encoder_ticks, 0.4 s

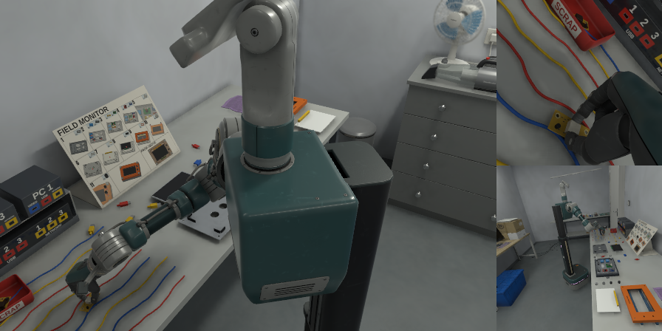R joints 6 45 -33 107 6 -70 68, 473 -256 822, 0 0 -100, 91 -42 0, 3, tips 15 33 124, 16 59 125, 7 44 64, -10 41 56, -22 41 51. Torso joints 802. Base. Camera 158 502 1715, -12 -82 -57, -99 16 -2
2119,2555,1670,3267,2112,1257,2824,3,15,33,124,16,59,125,7,44,64,-10,41,56,-22,41,51,802,0,0,2048

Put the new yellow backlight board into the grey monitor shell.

2139,2589,1703,3356,2169,1171,2803,0,16,44,121,18,48,121,7,45,63,-10,42,56,-21,41,51,802,0,0,2048
